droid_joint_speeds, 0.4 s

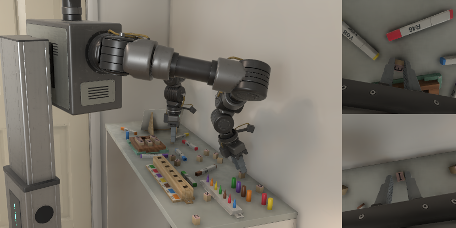R joints 81 48 -112 109 -56 -40 -20, 527 -351 39, 42 -12 -90, -27 -96 0, 26. L joints 87 3 -119 74 -61 4 -60, 552 73 29, 0 0 -100, -68 -74 0, 19. Torso joints 826. Base. Camera -524 -1244 597, 60 75 -26, 78 -62 3

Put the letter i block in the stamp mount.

[0.00, 0.00, 0.00, 0.00, 0.00, 0.00, 0.00, 0.77, 0.14, 0.20, 0.27, 0.34, -0.26, -0.04, 0.78, 0.93, 0.000, 0.000, 0.000, 0.000]
